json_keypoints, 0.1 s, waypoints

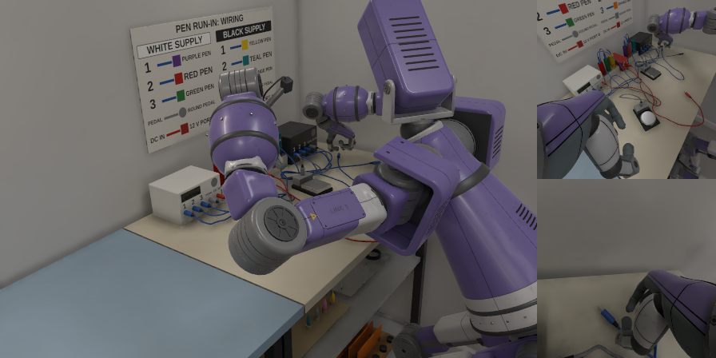R 559 -449 827, 12 -12 -98, -71 -71 0, 2, tips 18 33 104, 19 58 105, 7 43 73, -10 40 65. L 328 232 1052, -39 -19 -90, -82 52 25, 15, tips 17 -26 107, 17 -68 108, 6 -44 74, -10 -40 66. Base. Camera -253 1016 1456, 56 -73 -40, -80 -60 -5
{"right": {"points": [544.0, -433.9, 945.6, 566.5, -440.8, 827.4, 550.7, -456.6, 827.4], "thumb": [18.1, 33.3, 104.2], "index": [18.8, 58.2, 104.8], "middle": [6.7, 43.2, 72.6], "ring": [-10.0, 40.0, 64.5]}, "left": {"points": [375.4, 254.4, 1160.3, 314.0, 241.1, 1056.6, 342.8, 222.5, 1047.9], "thumb": [17.1, -25.6, 106.6], "index": [17.1, -68.3, 107.7], "middle": [6.4, -43.7, 74.0], "ring": [-9.8, -40.1, 65.9]}, "base": [0.0, 0.0, 0.000]}

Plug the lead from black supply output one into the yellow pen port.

{"right": {"points": [554.7, -440.7, 936.1, 579.3, -447.9, 817.9, 555.6, -466.4, 818.0], "thumb": [17.6, 29.2, 106.9], "index": [17.7, 65.0, 108.1], "middle": [6.6, 44.1, 74.3], "ring": [-10.0, 40.5, 66.0]}, "left": {"points": [375.9, 254.6, 1159.6, 314.8, 241.1, 1055.8, 342.9, 223.0, 1047.3], "thumb": [17.2, -25.5, 106.8], "index": [17.3, -67.8, 108.1], "middle": [6.4, -43.7, 74.1], "ring": [-9.8, -40.0, 66.1]}, "base": [-0.4, -0.4, 0.000]}
